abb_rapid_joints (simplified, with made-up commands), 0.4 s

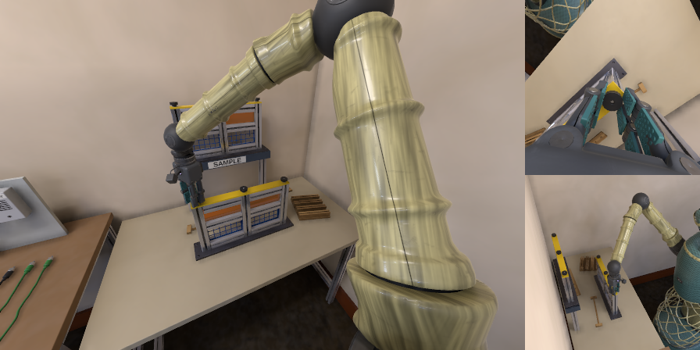R joints 147 17 30 106 144 56 106, 698 -97 282, 0 1 -100, 91 42 0, 28. Torso joints 555. Base. Head -31 30. Camera 128 -47 678, 74 -44 -50, -51 -86 0
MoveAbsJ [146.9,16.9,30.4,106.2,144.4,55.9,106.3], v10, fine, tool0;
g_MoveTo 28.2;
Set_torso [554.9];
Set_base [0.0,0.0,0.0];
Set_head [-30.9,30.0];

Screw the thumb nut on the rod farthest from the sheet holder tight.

MoveAbsJ [148.3,14.6,28.3,106.3,147.5,54.5,131.8], v30, fine, tool0;
g_MoveTo 19.7;
Set_torso [555.7];
